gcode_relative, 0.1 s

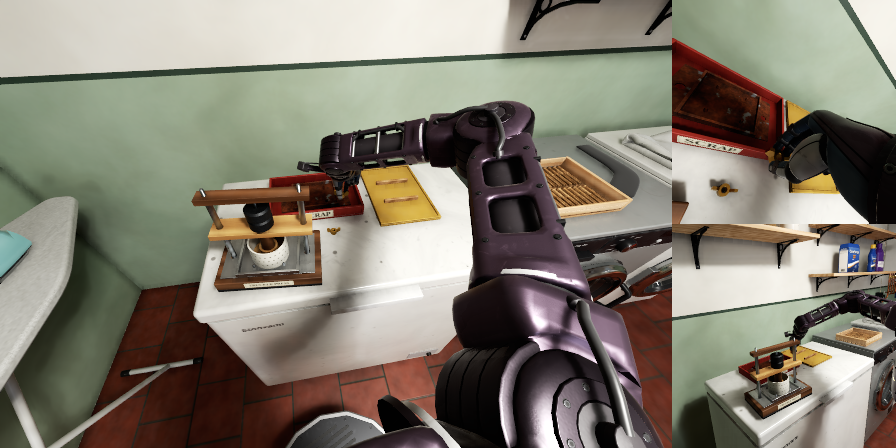R 576 -326 132, 0 -1 -100, 69 -72 0, 10, tips 13 27 105, 20 50 105, 5 49 106, -8 36 47, -19 35 43. Base. Head -30 46. Camera 121 -43 571, 59 -35 -73, -50 -86 0

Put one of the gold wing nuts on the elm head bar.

G91 G1 X3.2 Y14.5 Z16.2 A-0.2 B-0.2 C3.6 S0.0
